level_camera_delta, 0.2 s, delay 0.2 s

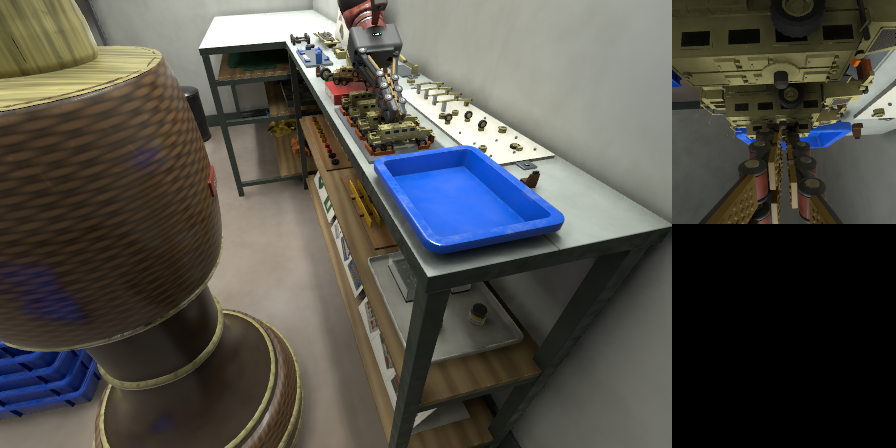R 96 208 574, 19 52 -83, 97 0 22, 3. Base. Camera 1052, -2 62 78, 100 4 0

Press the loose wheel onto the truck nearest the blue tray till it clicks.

R499502500500500500497 B500500500
